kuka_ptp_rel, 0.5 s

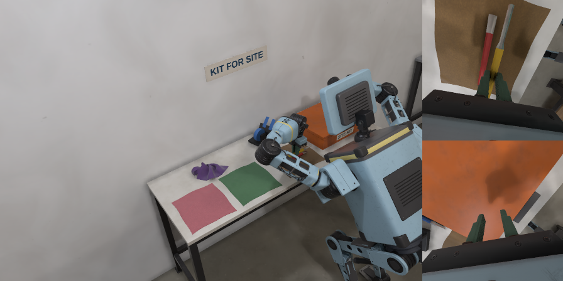R joints 153 33 -82 99 -73 110 -66, 507 -163 157, 11 -9 -99, -71 -70 -1, 34. L joints -15 140 74 117 -64 85 -18, 451 162 73, 5 1 -100, -100 0 -5, 14. Torso joints 216. Base. Camera -655 1164 1213, 75 -34 -56, -49 -86 -13

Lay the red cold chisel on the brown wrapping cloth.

R: PTP_REL {A1 0.01, A2 -0.05, A3 0.00, A4 -0.04, A5 0.00, A6 0.01, A7 0.01}
L: PTP_REL {A1 -2.21, A2 -0.96, A3 -2.64, A4 2.14, A5 -2.10, A6 -3.05, A7 0.33}
L: GRIP(0.3)
